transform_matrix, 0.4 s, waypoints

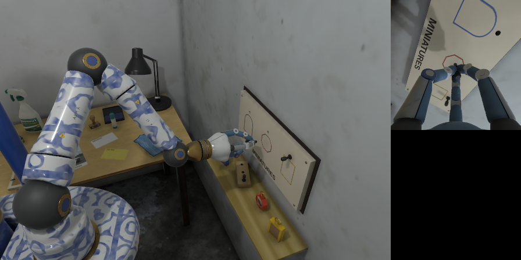R 575 276 223, 92 34 -20, 19 5 98, 0, tips 0 -6 145, 8 6 146, -7 4 146. Base. Camera 395 -403 820, 1 79 -62, 100 -5 -4
matrix: -0.345 0.192 0.919 0.575 0.938 0.048 0.342 0.276 0.021 0.980 -0.197 0.223; gripper: 0.000; thumb: 0.000 -0.006 0.145; index: 0.008 0.006 0.146; middle: -0.007 0.004 0.146
base: 0.000 0.000 0.000

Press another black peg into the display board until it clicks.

matrix: -0.292 -0.058 0.955 0.577 0.956 -0.013 0.292 0.265 -0.004 0.998 0.060 0.252; gripper: 0.044; thumb: 0.000 0.020 0.125; index: -0.029 -0.017 0.107; middle: 0.031 -0.016 0.106
